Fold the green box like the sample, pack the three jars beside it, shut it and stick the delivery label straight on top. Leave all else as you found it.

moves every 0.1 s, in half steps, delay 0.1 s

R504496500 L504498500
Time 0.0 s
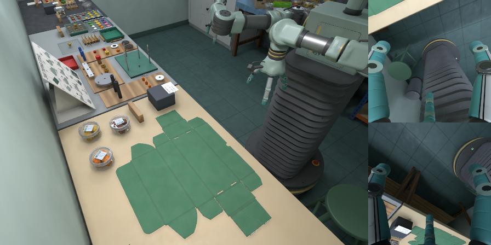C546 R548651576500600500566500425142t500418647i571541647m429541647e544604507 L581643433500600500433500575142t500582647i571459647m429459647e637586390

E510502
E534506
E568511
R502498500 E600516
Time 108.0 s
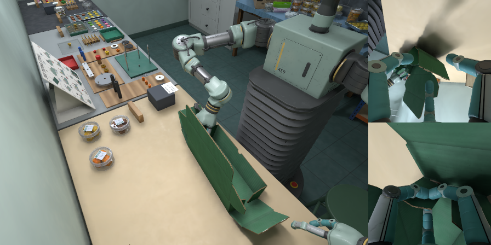C546 R510693411459587474591540492000t500493631i505502631m488502633e498621484 L582671303460577550496553415066t500541644i535480643m465479643e661612317

hold
L500544503502500501500
L498586506505500503500
L493598520
L485578538505500503500
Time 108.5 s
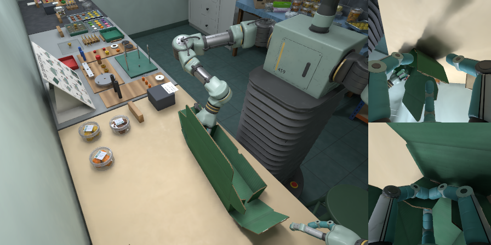C546 R510693411459587474591540492000t500493631i505502631m488502633e498621484 L582676303460576550496553416066t500541644i535480643m465479643e660614317

L477540557503500502500
L470512570505500503500e502506501
L467490575509500504500e502498501
L467480577511500505500
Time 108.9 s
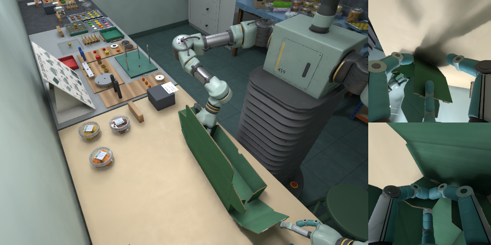C546 R510693411459587474591540492000t500493631i505502631m488502633e498621484 L579686310458574552495556417066t500541644i535480643m465479643e659619317

L466470576
L467464575
L467460575
L467464577502502501500
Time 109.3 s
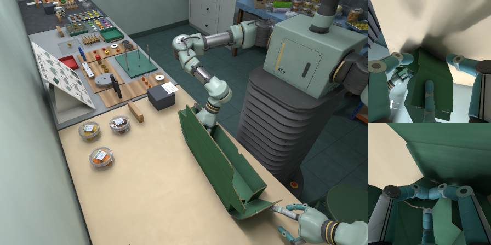C546 R510693411459587474591540492000t500493631i505502631m488502633e498621484 L573682324457571556494559420066t500541644i535480643m465480643e661618317

L467474577
L465486578
L468500573500500500500
L471512565498500499500
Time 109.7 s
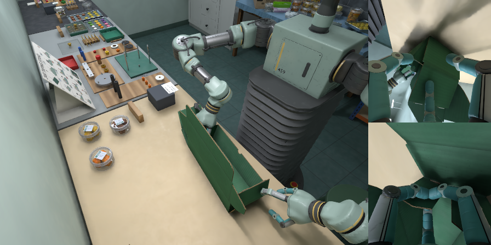C546 R510693411459587474591540492000t500493631i505502631m488502633e498621484 L568679335457570556493560420065t500541644i535480643m465480643e659617317

L477524557495500497500m499500500
L481530548494500498500
L486524534m499499500
L492514521
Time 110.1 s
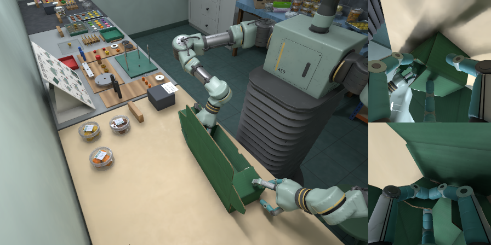C546 R510693411459587474591540492000t500493631i505502631m488502633e498621484 L564682344457572555494558419065t500541644i535480643m465481642e656618316

L496506512498500499500
Lm499498501
Lm500499501
Lm500499501
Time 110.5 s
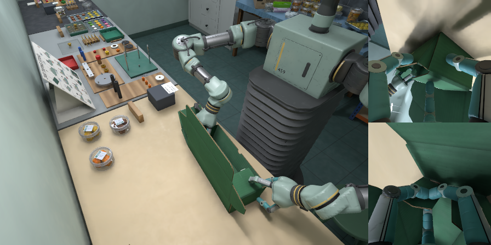C546 R510693411459587474591540492000t500493631i505502631m488502633e498621484 L563683345457572554494558419067t500541644i535480643m463479643e655619316

R502508504 L499502502498500499500t500495495i493504490m501501500
R504510505e500504500 L496504502497500498500t500490490i490506489
R505514506e501500496 L492508504495500497500t500488490i491505491
R507516507e500500497 L491510506495500497500t500491497i498501503m509505498
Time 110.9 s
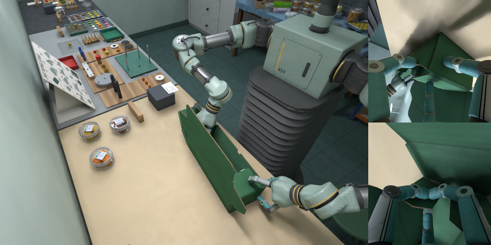C546 R510693411459587474591540492000t500493631i505502631m488502633e498621484 L563684346457573554494557418056t500533637i528484635m464479643e655619316

Re501502496 L489510505495500497500t500503505
L489512505495500497500m507505499
R504512505 L491512506495500494500
L493516503492500490500
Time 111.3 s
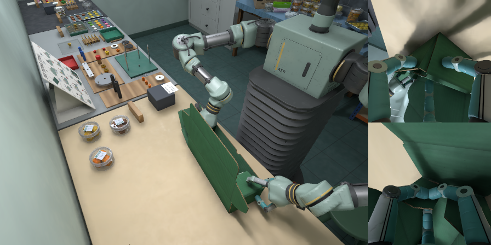C546 R511693411459587473591540492000t500493631i505502631m488502633e498620483 L561686346459575552495555417053t500534640i529483639m469481642e652619316

L496520502488502482500i498501500
L500526497484504474500e441474500
L501528496481506467500t500499500e427470503
L502526494480506462500t500497498i496502497m504504497e421466505
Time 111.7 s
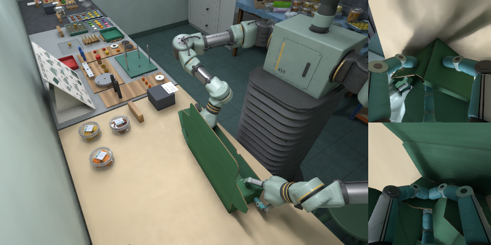C546 R511693411459587473591540492000t500493631i505502631m488502633e498620483 L561690346469582547499549413052t500534640i528484639m470482642e645616316

L503520495477506459500t500496497i496503496m505504496e417466507
L503518495477506459500i495503497m506504497
L503512495480504466500t500497498i495503497m505504497
L502508497486502478500t500497498i495503497m505504497
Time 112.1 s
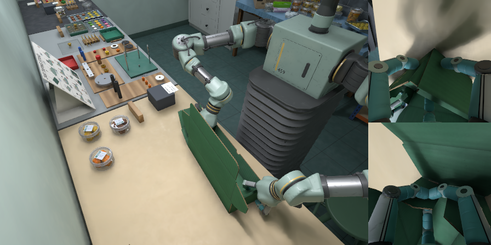C546 R511693411459587473591540492000t500493631i505502631m488502633e498620483 L562693345487591539505540408044t500530637i525485637m474484639e636612317

Lt500497498i495503497m506505497
Lt500497497i494504495m506505496
Lt500495493i491506491m509507491
Lt500501498i501500498m500502496
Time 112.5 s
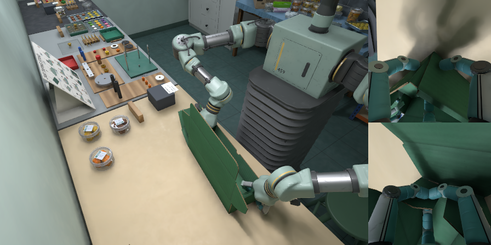C546 R511693411459587473591540492000t500493631i505502631m488502633e498620483 L562694345493593535507535407038t500527634i523487634m476485636e630609318

Li503498499m499501496
Lt500503502i505496502
L504498498498510506500t500506502i507495502m494499499
L505500496495524514500i505497502m494499500
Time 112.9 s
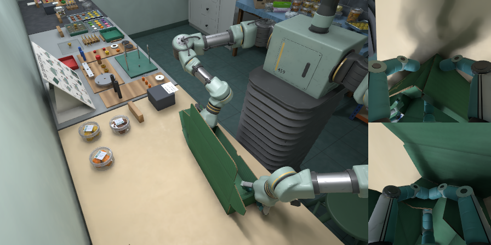C546 R511693411459587473591540492000t500493631i505502631m488502633e498620483 L562694344493594535507535407041t500528633i524486632m475484632e630609318

L507504493493534520500m494499500
L506506492494540523500m496500500
L501506491494544523500m497501501
L499506492495544524500m499502501
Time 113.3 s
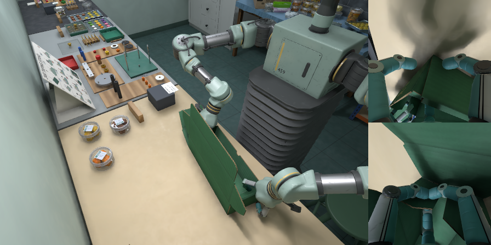C546 R511693411459587473591540492000t500493631i505502631m488502633e498620483 L563695343489594533483531407052t500533634i528484634m468482633e633610318

L494504491494546523500m501502501
L491504491494544523500m502502501
L486504492495544524500m503502501
L484506491497542522500m504502501
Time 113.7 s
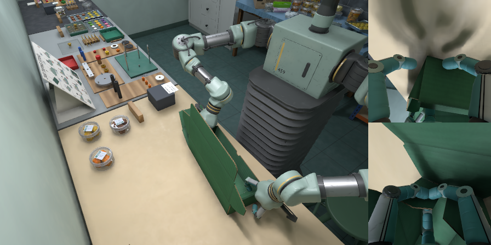C546 R511693411459587473591540492000t500493631i505502631m488502633e498620483 L562696342486593534460526412052t500533634i528484634m468483634e634611318

L470510486502534521500
L457514482511524520500m504502500
L457514482512514514500
hold
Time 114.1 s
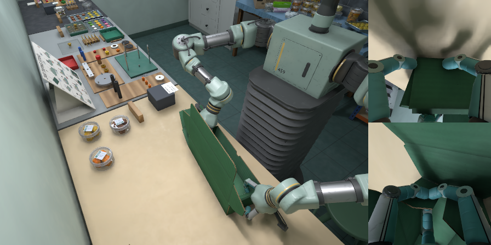C546 R511693411459587473591540492000t500493631i505502631m488502633e498620483 L556698339482590540441522422051t500533634i528484634m470482635e631617318

Lm503503499
L496500499m503504498
Lm504504498
Li499499500m504505498
L494498498500502500500
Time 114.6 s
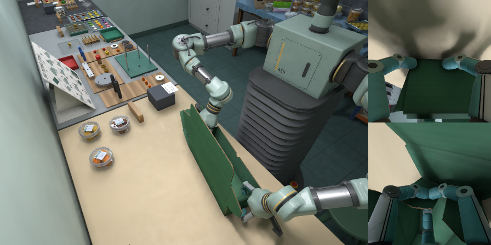C546 R511693411459587473591540492000t500493631i505502631m488502633e498620483 L554698338481589541440523424051t500533634i529484634m471482634e630618319

L480500483500508500500
L468498475500512500500m504505498
L472498478500510500500
L482498487500506500500i499498500m504506498
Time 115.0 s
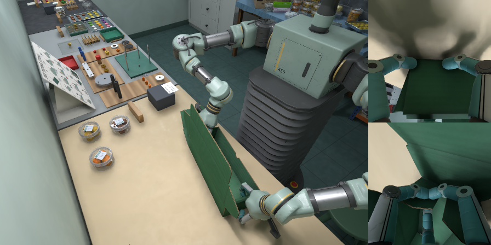C546 R511693411459587473591540492000t500493631i505502631m488502633e498620483 L552699337483589542437523426051t500533634i529484634m471482634e627618320

L493498495
Li498498500m504506497
hold
Lt500499499i497499499m503504498
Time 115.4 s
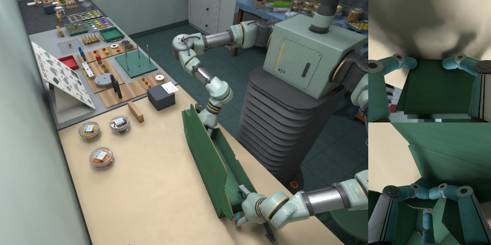C546 R511693411459587473591540492000t500493631i505502631m488502633e498620483 L550698335484589543435523428051t500533634i529484634m470483634e624619320

L500500500500500500500t500496499i495502499m501501500
L498502499500502500500
L496506499500504500500t500497499m501500500
L496508499i495502500
L496510499498504499500i495502500
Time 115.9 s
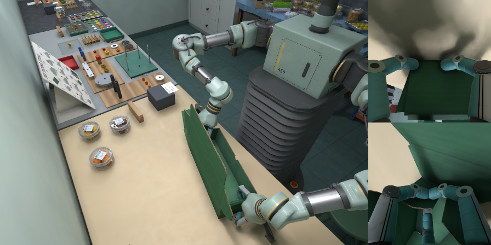C546 R511693411459587473591540492000t500493631i505502631m488502633e498620482 L549699334484589543434523428047t500529633i526486633m469482635e623619321

L496510499498504499500t500504501i495502500
L496510499498506499500i494502499
L496510499i494502499
L496512499500504500500
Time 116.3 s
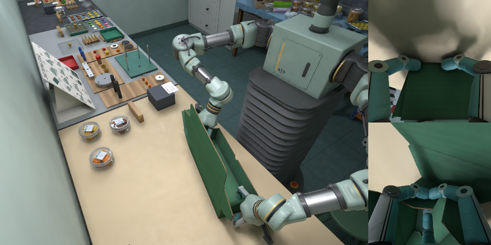C546 R511693411459587473591540492000t500493631i505502631m488502633e498620482 L549700334486589543432523430048t500532633i522488633m468480635e621620322

L497512500500504500500i495502500
L497510500i495502500
Li495502500
Li494502499
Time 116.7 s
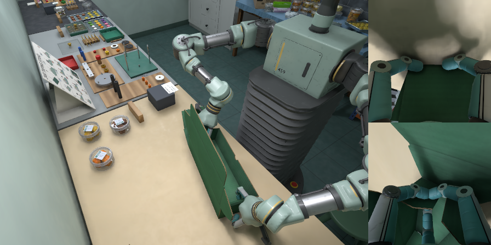C546 R511693411459587473591540492000t500493631i505502631m488502633e498620482 L548701334486589543431523432046t500532633i519491633m467479635e619621322

Li494502499
Li493501499
Li493501499
Li493501499
Li493501499
L499510504i492501498
L499514504
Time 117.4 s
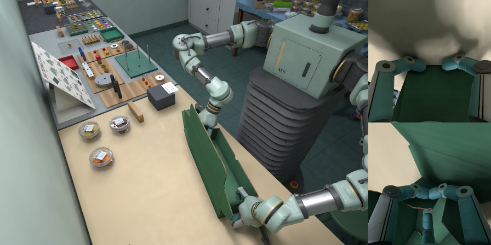C546 R511693411459587473591540492000t500493631i505502631m488502633e498620483 L548701333486589543430522432044t500531632i517494634m466479635e619621322

L499520504i492501498
L499524504
L501528506
L501532506
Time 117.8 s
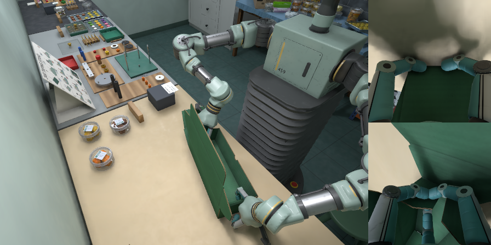C546 R511693411459587473591540492000t500493631i505502631m488502633e498621483 L548702333486589543430522432042t500530631i516494633m465479635e619621322

Li496499499
Lt500497500i491502495m514508496
L504530505t500491498i483507489m524514491
Lt500485494i477511481m532519483
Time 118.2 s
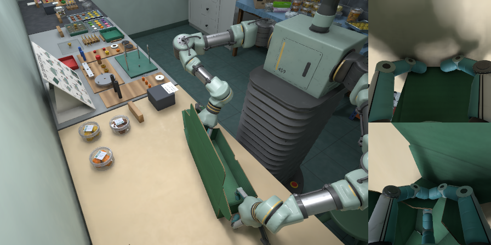C546 R511693412459587473591540492000t500493631i505502631m488502633e498621483 L547702333485590542430521431040t500528630i514495631m466479635e619622322

Li479509483m531520483
Lt500492497i483503489
Lt500496499i488499495m528518485
L508526503
